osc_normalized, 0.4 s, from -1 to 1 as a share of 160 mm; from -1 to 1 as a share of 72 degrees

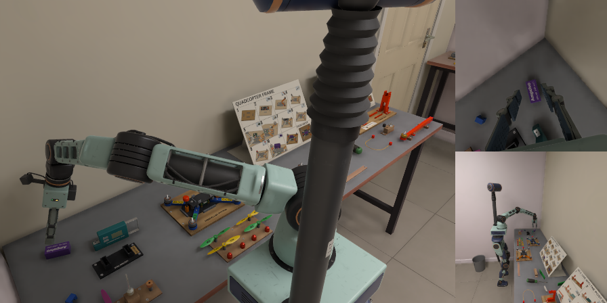R 637 410 98, 12 32 -94, 93 -37 0, 52. Base. Camera -278 466 833, 66 -54 -53, -64 -77 -1

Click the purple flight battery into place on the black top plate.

[-0.001, 0.000, -0.327, 0.000, 0.000, 0.000, 0.24, 0.000, 0.002, 0.000]
